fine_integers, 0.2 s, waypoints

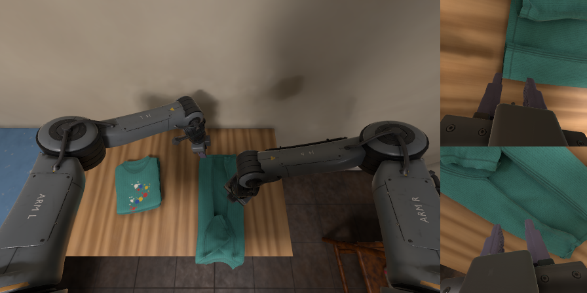R 324 -56 105, 0 9 -100, 69 72 6, 34. L 519 76 91, -7 -9 -99, -100 0 7, 34. Base. Head 0 66. Camera 220 0 816, 41 0 -91, 0 -100 0
32353,-5643,10495,-11489,-28869,-1272,3410,51850,7595,9139,21389,-21400,227,3402,0,0,0,-3,11501

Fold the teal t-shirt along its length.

38353,-5646,9495,-14854,-26901,-635,3410,52050,7595,8139,21388,-21404,214,3402,3,-2,3,-107,11492
